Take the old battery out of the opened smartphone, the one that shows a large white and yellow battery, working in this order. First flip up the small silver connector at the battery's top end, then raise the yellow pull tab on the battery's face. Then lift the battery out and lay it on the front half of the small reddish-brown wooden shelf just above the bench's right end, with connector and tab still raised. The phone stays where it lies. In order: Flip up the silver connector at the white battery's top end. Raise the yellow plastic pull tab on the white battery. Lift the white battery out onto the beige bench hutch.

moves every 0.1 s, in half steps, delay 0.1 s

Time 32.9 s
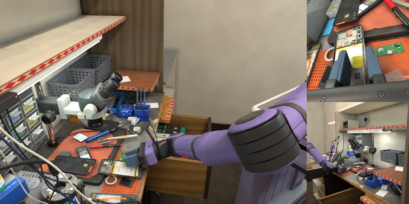C529 R474653421404529496502521598027e553575349

R502496496520504510500
R504498495524504514500
R503500497521504513500
R503500499514502508500
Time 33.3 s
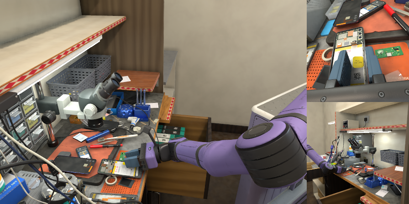C529 R474653421403522501503508600027e557580345

R501500498507502503500
hold
R502500501500500500500
hold
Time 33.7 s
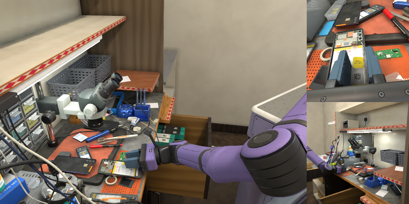C529 R474653421402520503504503600027e560583343

R502500501
R502500501500500500496
hold
hold
hold
